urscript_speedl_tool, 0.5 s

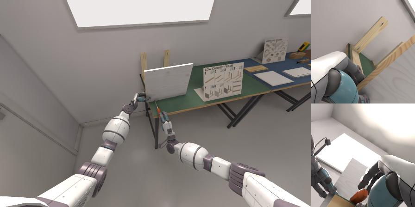R 50 722 558, -29 4 95, 0 -100 4, 29, tips 21 33 153, 33 83 155, 9 83 154. L -66 675 735, 88 24 41, 42 0 -91, 12, tips 21 -42 153, 33 -74 154, 9 -75 154. Base. Head 2 46. Camera 1536, 0 72 70, 100 0 0

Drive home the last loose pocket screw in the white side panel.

speedl(in_tool([0.001, -0.001, -0.020, -0.01, 0.00, -0.79]), a=5) # right
rq_move(161) # right
set_thumb([0.000, -0.015, 0.002]) # right
set_index([0.000, 0.013, 0.000]) # right
set_middle([0.001, 0.015, 0.002]) # right
speedl(in_tool([0.000, 0.000, 0.000, 0.00, 0.00, 0.00]), a=5) # left
rq_move(254) # left
set_thumb([0.000, 0.000, 0.000]) # left
set_index([0.000, 0.000, 0.000]) # left
set_middle([0.000, 0.000, 0.000]) # left
set_base([0.000, 0.000, 0.000])
set_head([0.00, 0.00])
